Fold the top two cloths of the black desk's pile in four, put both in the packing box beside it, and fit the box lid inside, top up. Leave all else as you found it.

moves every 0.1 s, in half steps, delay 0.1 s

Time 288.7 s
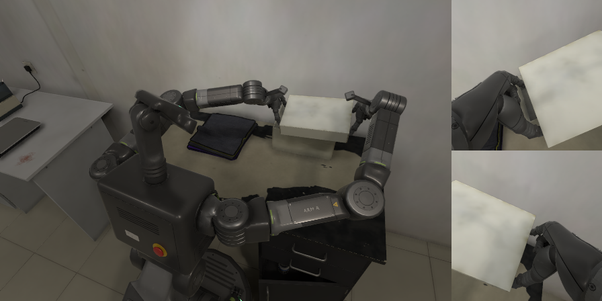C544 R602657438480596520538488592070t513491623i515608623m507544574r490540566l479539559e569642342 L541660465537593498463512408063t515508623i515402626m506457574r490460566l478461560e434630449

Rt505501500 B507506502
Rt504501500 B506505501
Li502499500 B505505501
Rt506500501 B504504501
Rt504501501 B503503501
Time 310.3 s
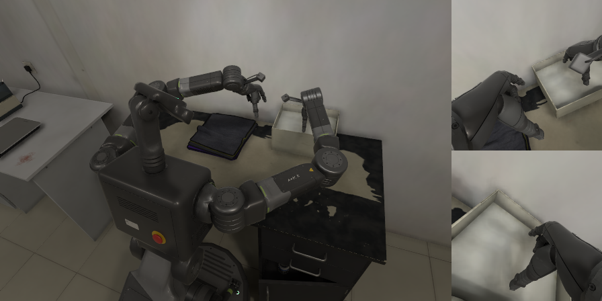C544 R572682477500600501537499593071t515488623i515605624m507544574r490540566l479539559e560647376 L520658475528595486461497408071t515512623i516395624m506457574r490460566l478461560e418627464

R504414447t499499500
R508428424
R511436411
R511442406
R509452414
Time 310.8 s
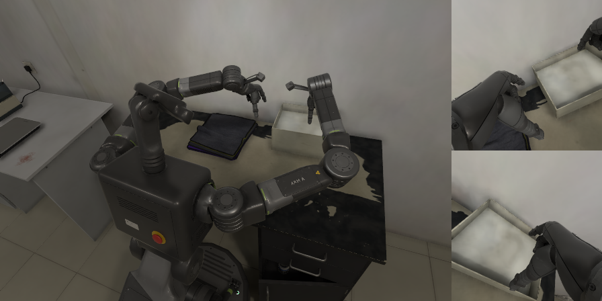C544 R573663464501600502537498593072t515487623i515606624m507544574r490540566l479539559e564639365 L520658475528595486461497408071t515512623i516395624m506457574r490460566l478461560e418627464

R506462437
R502476460
hold
R499494494
hold
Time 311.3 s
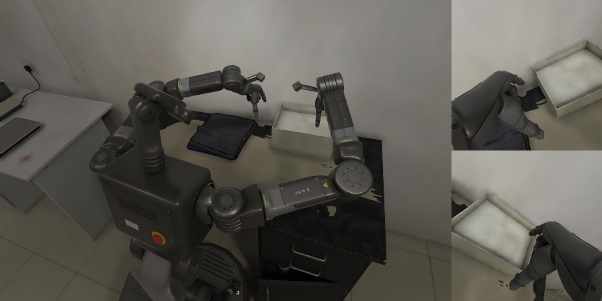C544 R575655450500600502537498593072t515488623i515606624m507544574r490540566l479539559e566638354 L520658475528595486461498408071t515512623i516395624m506457574r490460566l478461560e418627464

hold
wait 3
R498498501
hold
hold
hold
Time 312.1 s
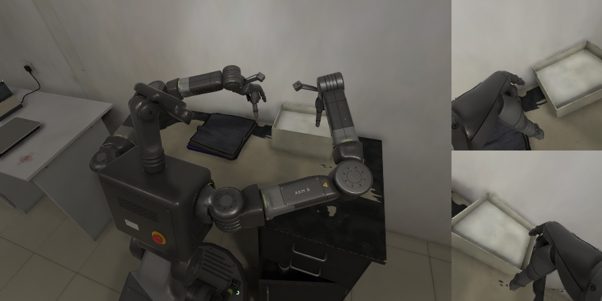C544 R576655450500600501537499593072t515488623i515606624m507544574r490540566l479539559e566638354 L520658475528595486461498408071t515512623i516395624m506457574r490460566l478461560e418627464

hold
hold
hold
hold
hold
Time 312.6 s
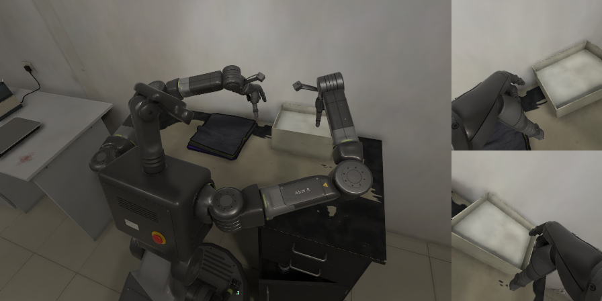C544 R576655450500600501537499593072t515488623i515606624m507544574r490540566l479539559e566638354 L520658475528595486461498408071t515512623i516395624m506457574r490460566l478461560e418627464

hold
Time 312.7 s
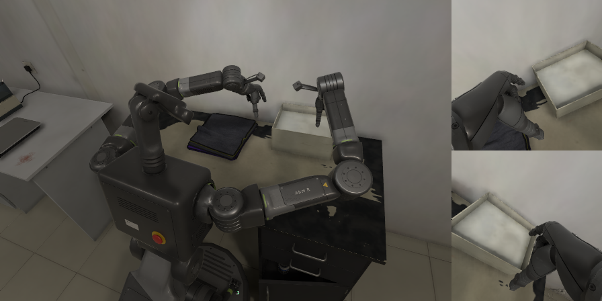C544 R576655450500600501537499593072t515488623i515606624m507544574r490540566l479539559e566638354 L520658475528595486461498408071t515512623i516395624m506457574r490460566l478461560e418627464

hold
hold
hold
hold
hold
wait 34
done
